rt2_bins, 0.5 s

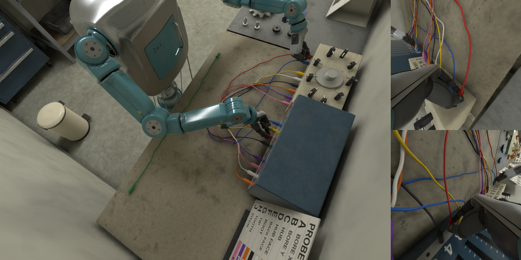R 653 -96 52, 73 -24 -65, -2 93 -36, 0, tips 16 36 124, 16 57 125, 6 45 63. L 653 342 52, 67 31 -68, -5 93 37, 0, tips 15 -36 124, 16 -57 125, 7 -45 63. Base. Camera 637 -437 821, -30 26 -92, 85 51 -13

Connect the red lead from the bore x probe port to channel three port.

0 131 126 129 191 128 127 255 128 128 128 128 128 128 128 128 128 131 130 128 64 128 129 255 128 128 128 128 128 128 128 128 127 128 128 128
